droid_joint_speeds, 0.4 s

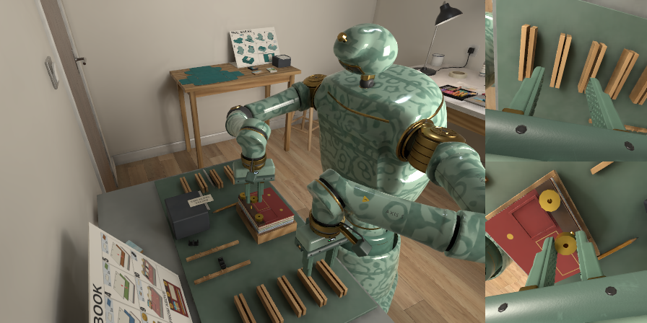R joints 93 8 -71 92 129 -136 -121, 499 9 127, 0 1 -100, 95 -30 0, 24. L joints 111 63 -92 118 131 -112 1, 472 288 130, 0 0 -100, 100 0 0, 50. Torso joints 195. Base. Camera 799 627 699, -33 -77 -54, -91 41 -2

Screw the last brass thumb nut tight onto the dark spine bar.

[-0.10, 0.07, 0.02, 0.07, -0.12, 0.03, 0.01, 1.00, 0.00, 0.00, 0.00, 0.00, 0.00, 0.00, 0.01, 0.54, 0.000, 0.000, 0.000, 0.000]
